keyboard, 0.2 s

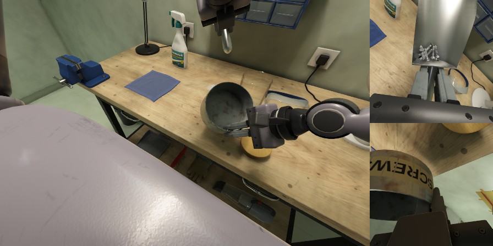R 127 325 263, -58 69 43, 17 61 -77, 8. L 101 119 439, 29 65 70, 94 -32 -9, 17. Camera 444, 0 74 67, 100 0 0

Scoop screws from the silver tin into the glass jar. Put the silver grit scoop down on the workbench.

R> a13 f9 w12 k8 l1 x8 L> x17
